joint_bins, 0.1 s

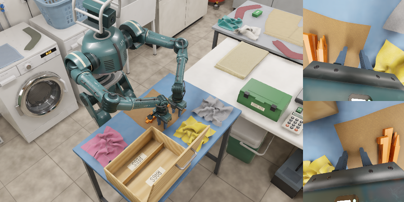R joints 84 10 -110 77 89 -68 -20, 480 -11 815, 0 1 -100, -100 3 0, 37. L joints 82 28 -105 86 84 -70 -31, 487 124 815, 0 -1 -100, 100 -2 0, 38. Torso joints 399. Base. Camera 1140 -798 2084, -48 51 -72, 75 66 -4

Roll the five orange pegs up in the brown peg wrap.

127 128 128 127 128 128 128 85 127 127 128 127 128 128 128 87 128 128 128 128
